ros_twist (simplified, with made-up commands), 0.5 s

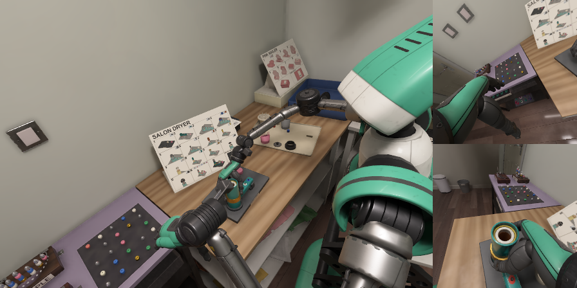R 516 99 80, -36 34 -87, 71 70 -2, 54, tips 15 11 124, 24 80 125, 6 81 125, -10 40 63, -21 39 58. L 445 429 278, 0 0 -100, -100 0 0, 96, tips 15 12 123, 21 -106 124, 4 -106 125, -13 -107 122, -28 -104 102. Base. Camera 164 602 799, 49 -64 -59, -84 -52 -15

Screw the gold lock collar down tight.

right_twist: {linear: {x: -0.004, y: -0.001, z: -0.001}, angular: {x: 0.00, y: 0.00, z: -0.94}}
right_gripper: {position: 0.039}
right_thumb: {thumb_x: -0.001, thumb_y: 0.002, thumb_z: 0.000}
right_index: {index_x: -0.001, index_y: -0.004, index_z: 0.000}
right_middle: {middle_x: 0.000, middle_y: -0.004, middle_z: -0.001}
right_ring: {ring_x: 0.000, ring_y: 0.000, ring_z: -0.008}
right_little: {little_x: 0.001, little_y: 0.000, little_z: -0.007}
left_twist: {linear: {x: 0.000, y: 0.000, z: 0.000}, angular: {x: 0.00, y: 0.00, z: 0.00}}
left_gripper: {position: 0.096}
left_thumb: {thumb_x: 0.000, thumb_y: 0.000, thumb_z: 0.000}
left_index: {index_x: 0.000, index_y: 0.000, index_z: 0.000}
left_middle: {middle_x: 0.000, middle_y: 0.000, middle_z: 0.000}
left_ring: {ring_x: 0.000, ring_y: 0.000, ring_z: 0.000}
left_little: {little_x: 0.000, little_y: 0.000, little_z: 0.000}
cmd_vel: {linear: {x: 0.000, y: 0.000}, angular: {z: 0.000}}
